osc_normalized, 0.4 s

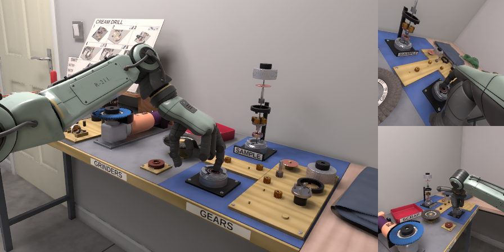R 517 -157 35, 2 -4 -100, 25 -97 4, 49, tips 19 12 147, 20 107 148, 8 52 89, -13 49 80. Base. Camera -44 -458 324, 83 48 -30, 51 -86 5

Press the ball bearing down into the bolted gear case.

[0.027, -0.022, 0.088, 0.000, 0.000, 0.000, 0.30, -0.007, 0.000, 0.000, -0.005, -0.044, -0.003, 0.000, 0.000, 0.000, 0.000, 0.000, 0.000, 0.000, 0.000, 0.000]
